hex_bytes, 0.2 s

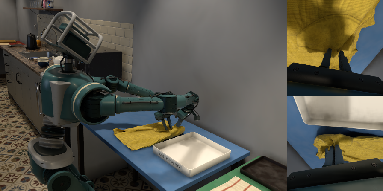R 237 612 1363, -22 92 33, -60 14 -79, 4. L 192 681 1465, 37 92 -11, 87 -30 39, 22. Base. Camera 1507, 2 31 95, 100 -5 0

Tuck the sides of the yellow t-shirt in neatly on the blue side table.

800800800800800800FD281184980878D82082AC80800800800
